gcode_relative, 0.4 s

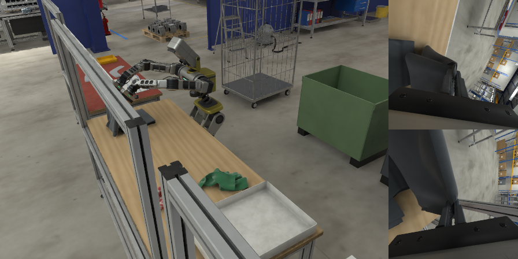R 692 -190 1027, 79 5 -61, 61 3 79, 7. L 680 21 1026, 79 5 -61, 61 3 79, 7. Base. Camera 1125 2051 1977, -39 -76 -51, -87 49 -6

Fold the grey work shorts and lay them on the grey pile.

T1 G91 G1 X-29.4 Y2.3 Z-15.6 A-0.2 B0.0 C-0.2 S5.3
T2 G91 G1 X-29.2 Y2.3 Z-15.0 A0.0 B0.0 C0.0 S5.5
